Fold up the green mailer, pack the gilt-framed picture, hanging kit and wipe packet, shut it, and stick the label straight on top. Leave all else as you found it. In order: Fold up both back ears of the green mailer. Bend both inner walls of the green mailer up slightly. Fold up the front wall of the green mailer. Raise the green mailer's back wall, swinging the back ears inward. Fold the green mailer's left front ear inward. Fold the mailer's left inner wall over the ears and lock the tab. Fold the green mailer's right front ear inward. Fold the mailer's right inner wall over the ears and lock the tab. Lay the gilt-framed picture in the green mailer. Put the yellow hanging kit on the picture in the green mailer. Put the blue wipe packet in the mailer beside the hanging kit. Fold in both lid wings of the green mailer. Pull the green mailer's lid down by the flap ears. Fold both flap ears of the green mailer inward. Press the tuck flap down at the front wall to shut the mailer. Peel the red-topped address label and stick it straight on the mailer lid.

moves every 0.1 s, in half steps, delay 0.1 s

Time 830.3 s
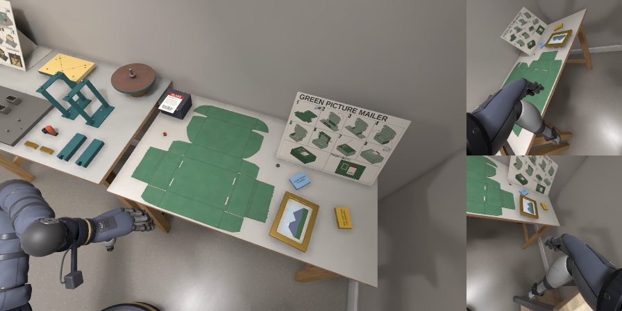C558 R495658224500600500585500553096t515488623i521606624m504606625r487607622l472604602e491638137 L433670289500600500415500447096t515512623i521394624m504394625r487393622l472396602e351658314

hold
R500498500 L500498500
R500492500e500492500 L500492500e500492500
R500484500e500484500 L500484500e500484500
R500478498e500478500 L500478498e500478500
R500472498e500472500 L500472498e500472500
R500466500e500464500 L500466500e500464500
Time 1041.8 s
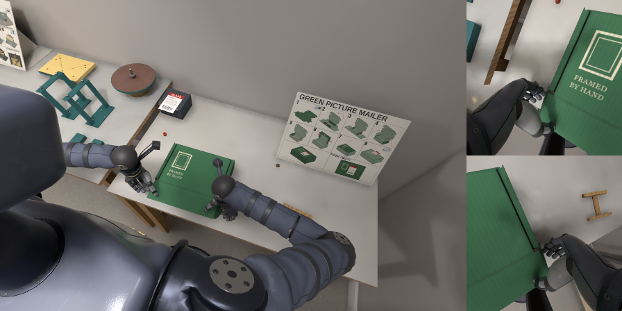C558 R492702320444582488580557518054t515512624i521582625m504582626r488583622l472584609e563638274 L432702338539582457555442440060t515490624i521414625m504417625r487416622l473414609e348638337

R492500503i500499500 L506500497
R492500503 L508500497i500502500
R492500503 L508500499
R497500504i500498501 L506500501i500503500
L504500503
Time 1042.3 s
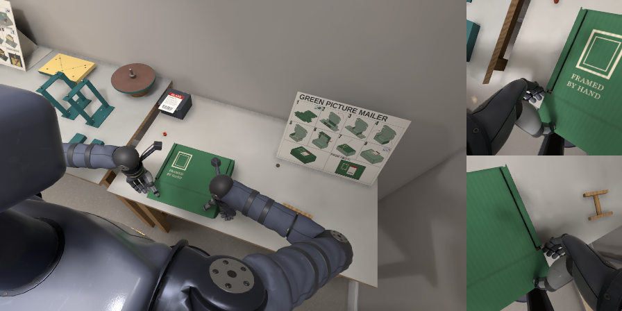C558 R490702320444582488580557518055t515512624i521583625m504582626r488583622l472584609e562638275 L434702338539582457555442440060t515490624i521414625m504417625r487416622l472413609e349639337

R501500506i500498501 L503500506500500500500i500503500
R501502508i500498500 L503500506
R501502508 L503502506t500500501i500503501
R501502506 L503502506
Li501502500
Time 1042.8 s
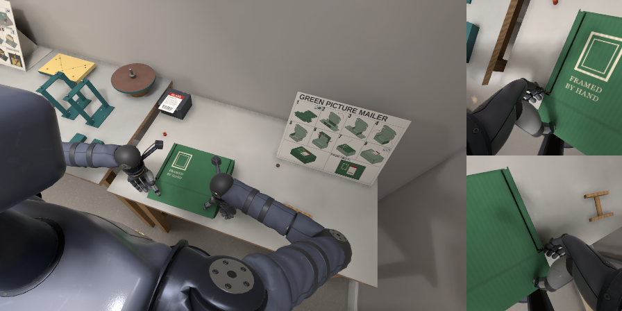C558 R491702322444582488580557518054t515512624i521581626m504582626r488583622l472584609e561638276 L434702339539582457555442440059t514490624i521416626m504417625r487416622l472413609e350639337

R498500502 L502500502
R498500502i501500500
R498500502 L502500502
R498500502 L504500501i501500500
R498500502
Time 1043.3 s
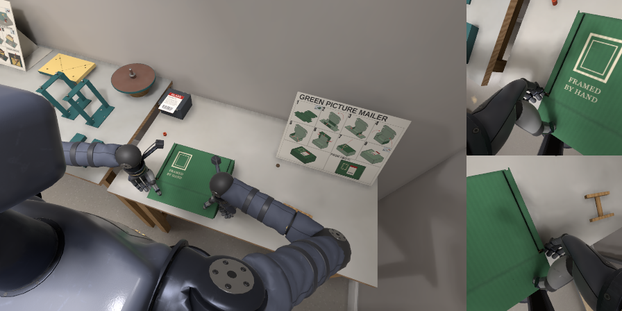C558 R490702322444582488580557518054t515512624i521581626m504582626r488583622l472584609e561639276 L435702340539582457555442440058t514490625i521417625m504417625r487416622l472413609e350639338

R498500502i500500499
R498500502 L502500500
R498500502 L504500501i499500500
R498500502
R498500502i500499501
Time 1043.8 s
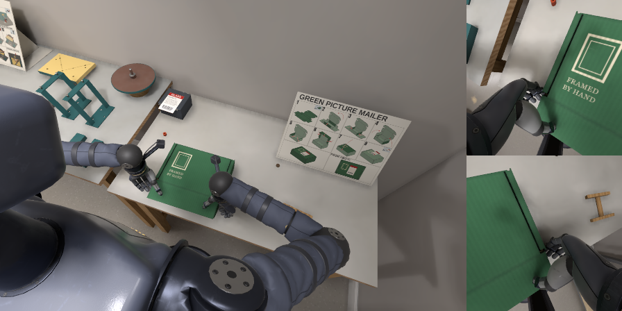C558 R490702323444582488580557518055t515512624i521582625m504582626r488583622l472584609e561639277 L435702340539582458555442440059t514490625i521416625m504417625r487416622l472413609e351639338

R499500504 L502500500
L504500499
R498502502 Li501501500
L500500502
R502500500 L498500502
